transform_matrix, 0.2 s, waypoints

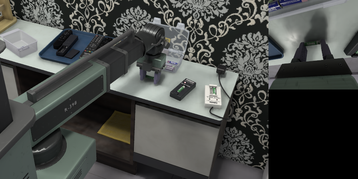R 587 -124 22, 0 0 -100, -1 -100 0, 44. Camera -529 -518 869, 73 30 -61, 40 -92 3
matrix: 1.000 -0.011 -0.002 0.587 -0.011 -1.000 0.004 -0.124 -0.002 -0.004 -1.000 0.022; gripper: 0.044

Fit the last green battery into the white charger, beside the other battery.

matrix: 1.000 -0.011 -0.001 0.587 -0.011 -1.000 0.005 -0.124 -0.001 -0.005 -1.000 0.048; gripper: 0.039
